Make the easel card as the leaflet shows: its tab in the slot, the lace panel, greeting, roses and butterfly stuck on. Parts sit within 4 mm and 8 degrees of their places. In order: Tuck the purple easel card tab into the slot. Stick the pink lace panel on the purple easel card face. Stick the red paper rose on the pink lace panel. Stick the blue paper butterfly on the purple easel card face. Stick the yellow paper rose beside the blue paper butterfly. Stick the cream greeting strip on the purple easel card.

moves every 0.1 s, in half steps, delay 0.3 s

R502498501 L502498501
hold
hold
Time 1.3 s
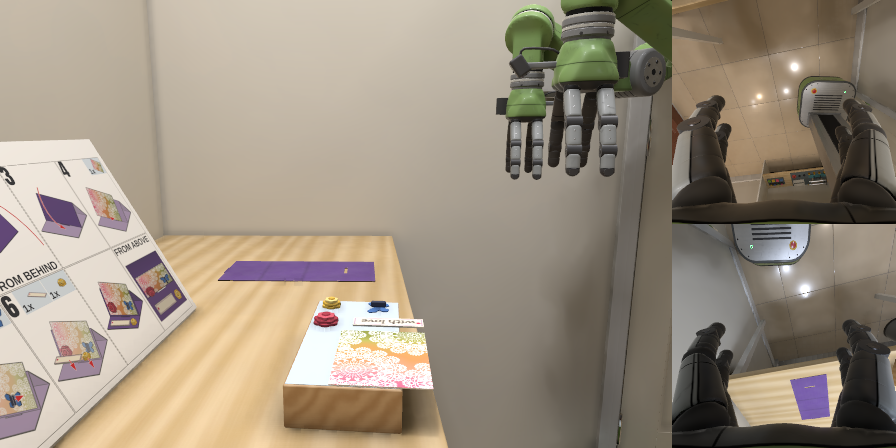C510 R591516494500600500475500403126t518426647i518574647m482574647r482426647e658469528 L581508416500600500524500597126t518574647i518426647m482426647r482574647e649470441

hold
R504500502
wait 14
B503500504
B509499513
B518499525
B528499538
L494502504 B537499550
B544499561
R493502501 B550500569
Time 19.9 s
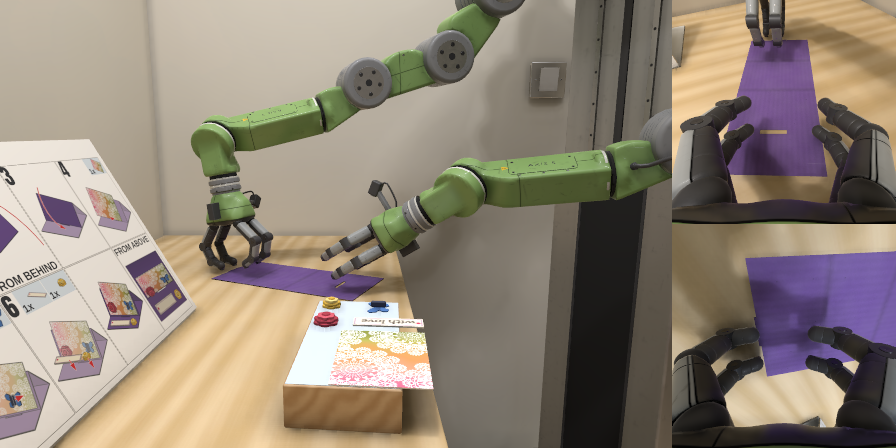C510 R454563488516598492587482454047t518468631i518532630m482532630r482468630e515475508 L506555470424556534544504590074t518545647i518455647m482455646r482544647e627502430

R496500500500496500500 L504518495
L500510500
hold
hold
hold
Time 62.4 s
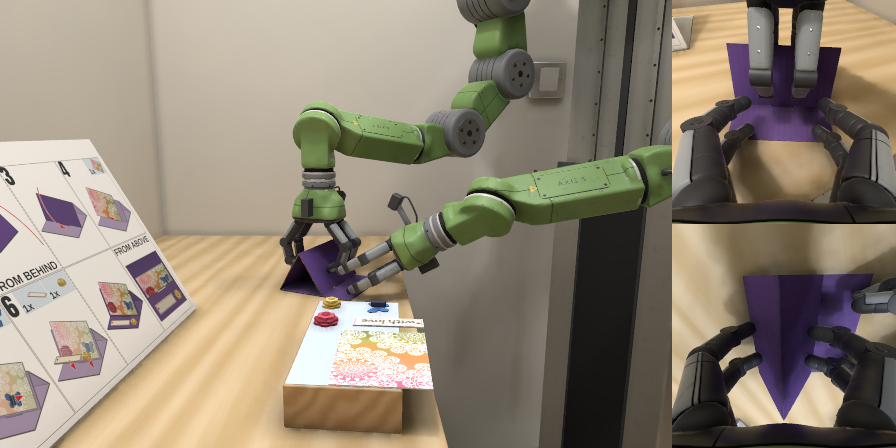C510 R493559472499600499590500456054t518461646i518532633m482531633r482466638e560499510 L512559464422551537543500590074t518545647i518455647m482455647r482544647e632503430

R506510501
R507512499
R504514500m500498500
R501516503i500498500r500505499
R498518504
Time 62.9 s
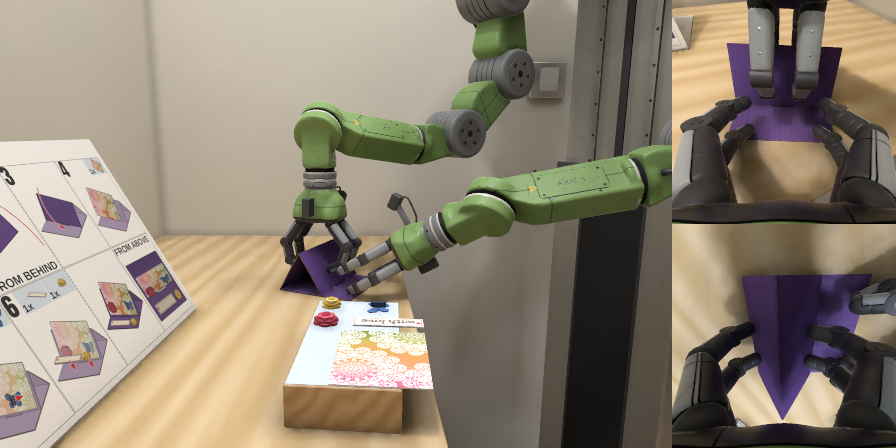C510 R494559472499600499590501456054t518460646i518530633m482530633r482465639e561499510 L511559464423551537543500590074t518545647i518455647m482456646r482544647e632503430

R496520505 Lm500495501r500503501
R494520504
R493520506 L507528499r500503500
Lm500495500r500504500
Rr500504501
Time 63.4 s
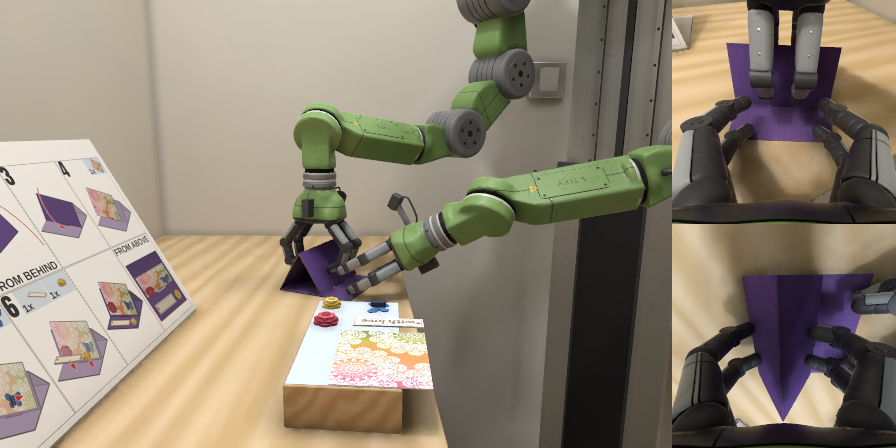C510 R493560472499600499590500456055t518461646i518532632m482531632r482466638e560499510 L512559464423551537543500590074t518545647i518455647m482455647r482544647e632503430

Rr500503501
Lr500504500
Lt500501500i500499500m500493500r500506500
R498498504 Lt500506500i500493500m500487500r500512500
R498476504 Lt500512500i500487500m500479499r500520499
R497454501r500504500 L515512496t500516500i500483500m500470497r500528498
R496438500i500498500m500498500 L524490491t500515500i500482499m500462494r500537495
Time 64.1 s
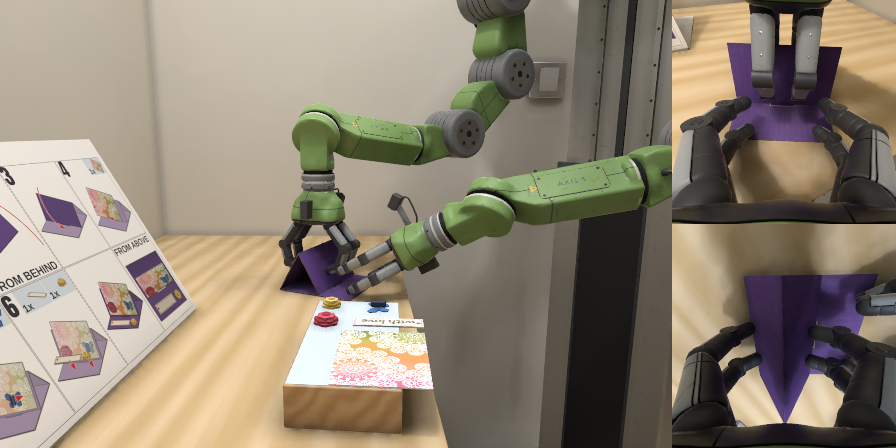C510 R493560473499600499590500456055t518461646i518532633m482531633r482466638e560499510 L511559464422551537543500590074t518546647i518455647m482456647r482544646e632503430

R495426502t500502500i500498500m500498500r500503500 L528466481498500495500t500515500i500482499m500465490r500540490
R493422506t500479501i500503498m500503498r500496496 L523444473498498495500t500510501m500490499r500521495
R496450505t500482500r500497494 L517464481t500507500i500493500m500505504r500499502
R499482502t500487499r500497493 Lt500505499m500513506r500487506
Rt500497499r500500495 L500500500t500503499m500509504r500487506
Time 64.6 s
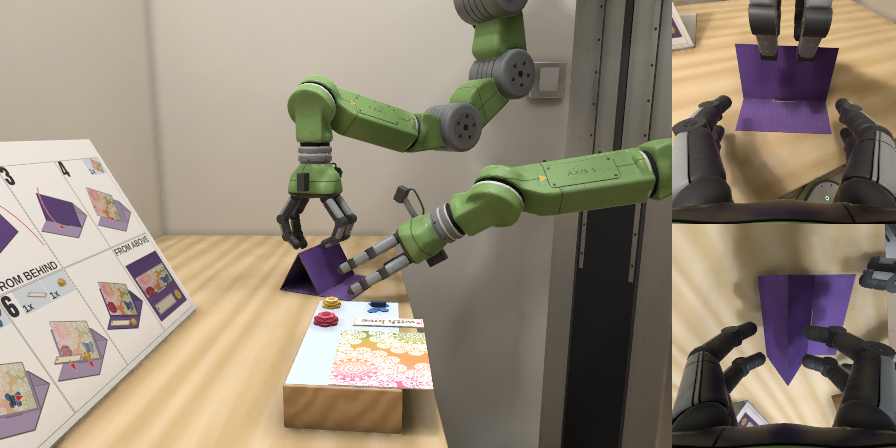C510 R492546473500600499590500456049t518463646i518528633m482528633r482470639e559496510 L515554461424554536543499590122t518568647i518430646m482415641r482585641e636501430

Rt500499500
Rr500501499 Lr500497501
Rt500501503i500488496m500488496r500512497
Rt500518503i500476489m500476489r500524490
Rt500532499i500469482m500469482r500531482 L502498501
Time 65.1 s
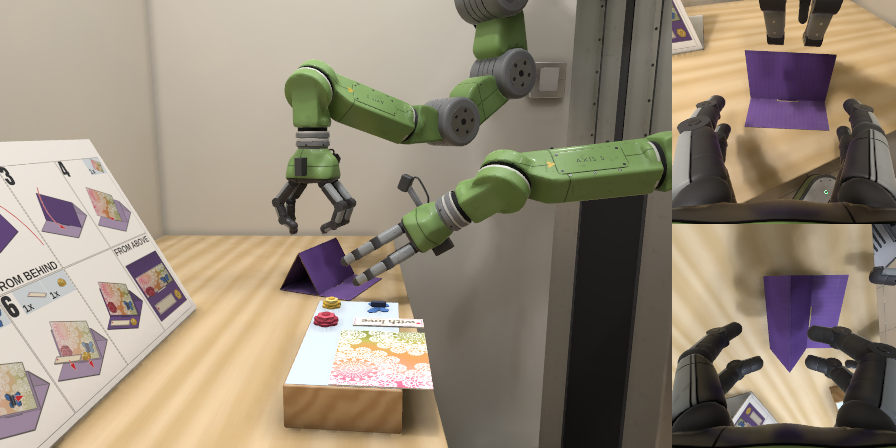C510 R491542473500600500590500456070t518445647i518531631m482531631r482468631e558493509 L516551459425555536542499591126t518574646i518426647m482425646r482575646e638499430

R502498501t500486497i500510503m500510503r500491502 L502496501
R504490500t500479497r500480508 L501488498501500503500
R506478501t500479498 L502478490501498503500
R498454504t500497498 L506468457499496493500
R490436509t500501500 L509458423495494481500
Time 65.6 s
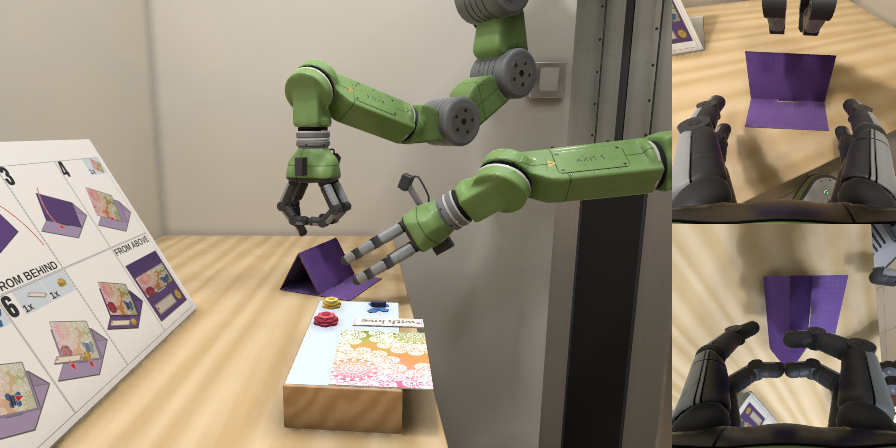C510 R491542473500600500590500456043t518455649i518513624m482513624r482486624e558493509 L517551459425555536542499591126t518574646i518426647m482426646r482574647e639499430

R488438508t500499500 L509454404494492473500
R491454505 L506454400495490472500
R494476504 L507456398493490471500
R499490502t500502503i500488496m500488496r500512496 L507458398492490473500
Rt500519503i500476489m500476489r500524489 L509464397490490472500
